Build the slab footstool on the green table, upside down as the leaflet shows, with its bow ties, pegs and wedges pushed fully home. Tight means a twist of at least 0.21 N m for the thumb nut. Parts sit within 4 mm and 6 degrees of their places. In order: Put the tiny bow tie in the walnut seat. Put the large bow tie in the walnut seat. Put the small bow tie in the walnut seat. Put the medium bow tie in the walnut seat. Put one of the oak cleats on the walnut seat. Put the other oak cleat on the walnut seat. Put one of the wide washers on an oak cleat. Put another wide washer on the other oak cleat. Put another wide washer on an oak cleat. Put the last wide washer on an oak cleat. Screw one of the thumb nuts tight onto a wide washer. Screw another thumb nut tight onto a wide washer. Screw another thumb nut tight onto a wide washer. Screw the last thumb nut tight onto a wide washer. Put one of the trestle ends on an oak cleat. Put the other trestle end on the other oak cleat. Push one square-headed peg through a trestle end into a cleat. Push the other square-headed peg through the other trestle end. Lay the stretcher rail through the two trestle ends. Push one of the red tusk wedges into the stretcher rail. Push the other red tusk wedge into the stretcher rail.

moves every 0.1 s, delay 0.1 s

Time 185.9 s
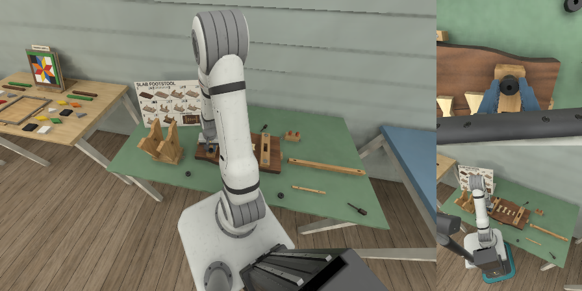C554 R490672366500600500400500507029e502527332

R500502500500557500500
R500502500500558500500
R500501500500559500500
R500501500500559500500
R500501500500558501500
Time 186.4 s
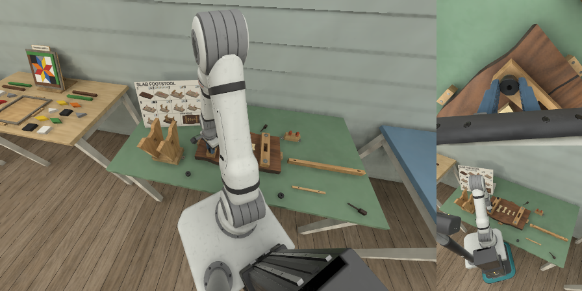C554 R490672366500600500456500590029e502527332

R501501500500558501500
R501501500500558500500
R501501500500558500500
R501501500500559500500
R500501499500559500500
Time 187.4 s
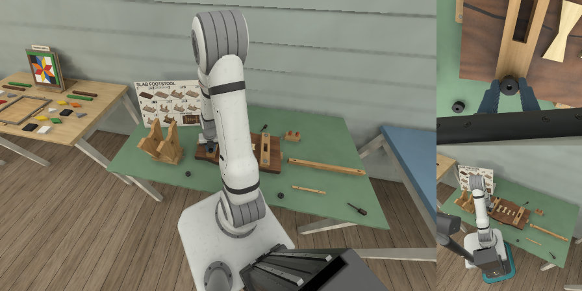C554 R490673366500600500599500490029e502527332

R499501499500559500500
R499501499500558501500
R499501499500558501500
R499501499500558501500
R499501500500558501500
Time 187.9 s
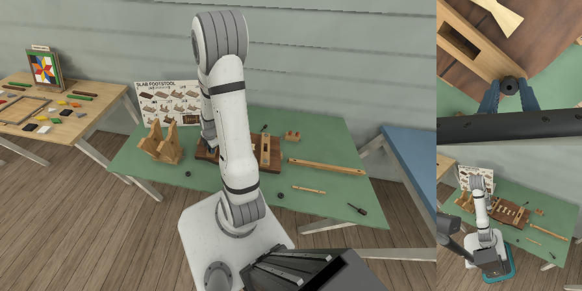C554 R491673366501600500539500408028e501527332

R499501500501559501500
R499501500501559500500
R499501500501558500500
R499501500501554501500
R499501501501535501500
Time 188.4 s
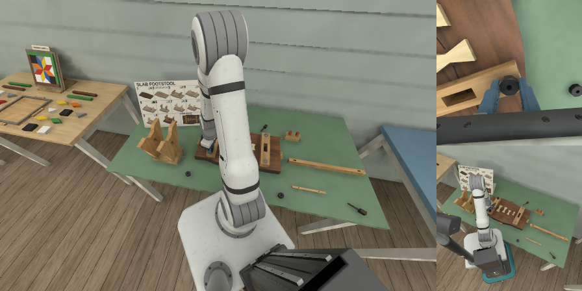C554 R491673366501600499439500421028e501527332

hold
R499501501500503500500
hold
hold
R500500500
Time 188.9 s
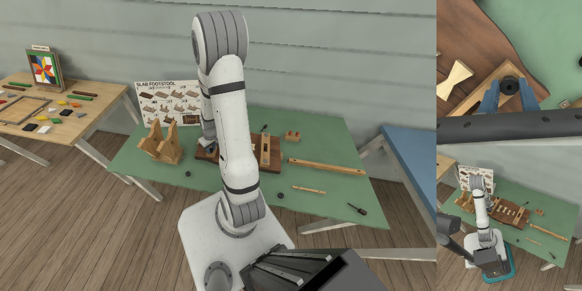C554 R491673366500600500423500436028e502527332

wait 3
R500500500500500500510
R500500500500500500509
hold
hold
R500500500500498500500
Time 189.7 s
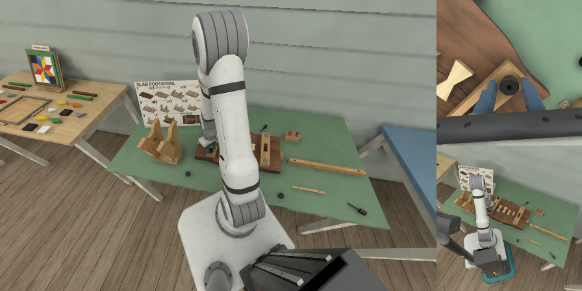C554 R491673366500600499423500436037e502527332

R500500500500481500500
R499501501500459500500
R499501501500446500500
R500500500500443500500
R500500500500443500500
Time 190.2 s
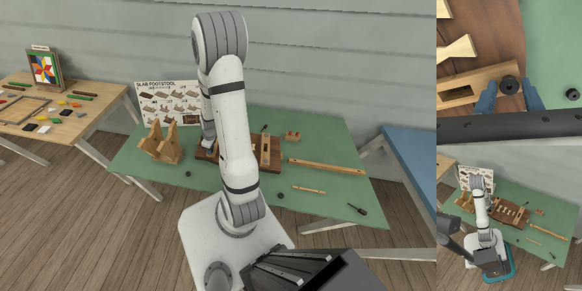C554 R490673366500600500485500401037e501528333

R500500500500443500500
R500500500500443500500
R500499500500443500500
R500499500500443499500
R500500500500443499500
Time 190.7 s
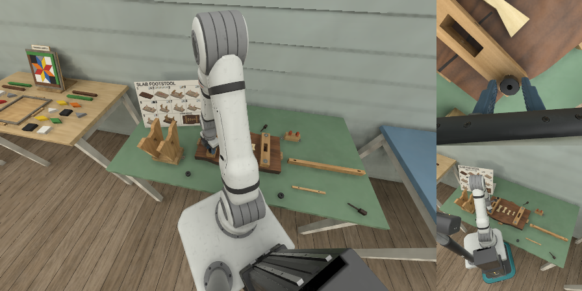C554 R490673366500600500578500438037e501528333

R500500500500443500500
R500500499500443500500
R500500499500443500500
R500500500500443500500
R500500500500443499500
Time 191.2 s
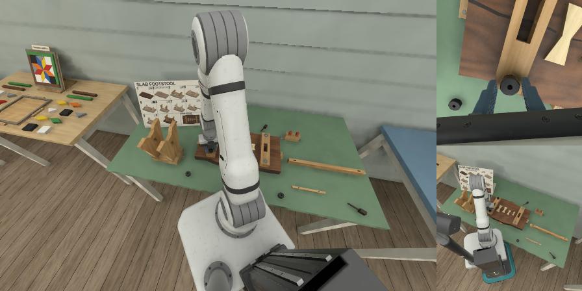C554 R490673366500600500593500538037e502528333

R500500500500443499500
R500500500500443500500
R501500500500443500500
R501500500500443499500
R500500500500443499500
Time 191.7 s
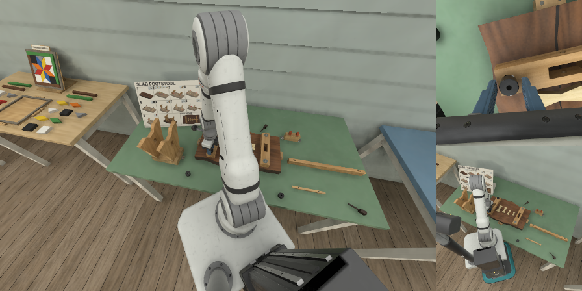C554 R490673366500600500512500599037e502528333

R499500500500443500500
R500499500500443500500
R500499500500443500500
R500500500500443500500
R500500500500443500500
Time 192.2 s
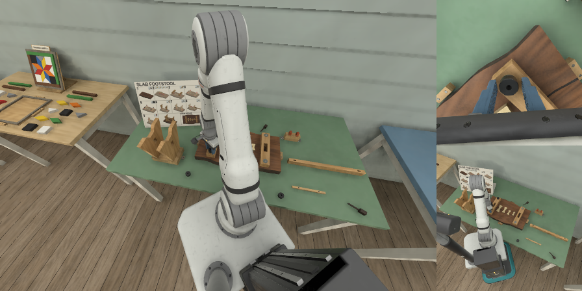C554 R490673366500600499420500560037e502528333

R500500500500445500462
R500500500500462500500
R500500500500484500500
hold
hold
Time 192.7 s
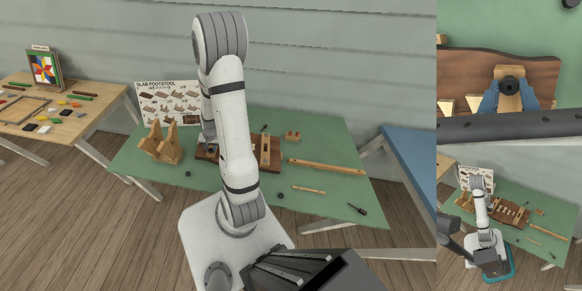C554 R490673366500600499400500508029e501528333

hold
R500499500501502500500
R500499500501520500500
R500500500500542500500
R500500500500554500500
R500500500500556500500
